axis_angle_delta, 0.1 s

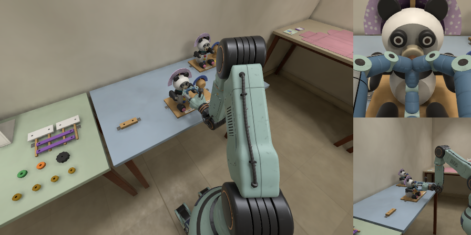R 536 -193 142, 100 1 1, 1 -87 -50, 0, tips 0 -8 133, 7 4 133, -7 4 133. Base. Head -31 52. Camera 37 171 675, 53 -32 -79, -51 -86 0

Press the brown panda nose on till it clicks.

position: 0.1 -0.1 0.0; thumb: 0.0 0.4 -0.2; index: -0.5 -0.3 -0.3; middle: 0.4 -0.3 -0.3
head: 0.1 0.0
